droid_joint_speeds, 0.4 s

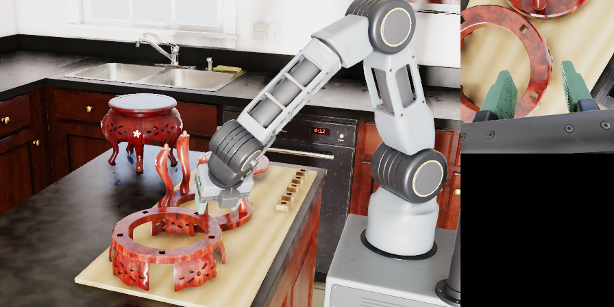R joints -44 15 117 137 -62 122, 407 182 1058, 36 -48 -80, -80 -61 1, 56. Torso joints 548. Base. Camera 56 1137 1519, 30 -89 -33, -94 -33 2

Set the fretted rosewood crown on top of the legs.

[0.12, 0.19, 0.10, -0.18, 0.27, 0.17, 0.41, 0.000, 0.000, 0.000, 0.000]
